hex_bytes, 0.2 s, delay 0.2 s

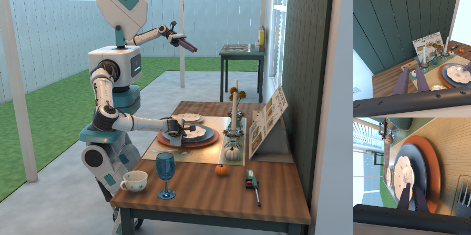R 21 642 1657, 23 52 82, -14 85 -50, 13. L 99 268 2184, 72 43 -55, -60 0 -80, 20. Base. Camera 679, -1 31 95, 100 3 0

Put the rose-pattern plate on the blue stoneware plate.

80481F75F7598127EEE68800800800800800800D7B800800800
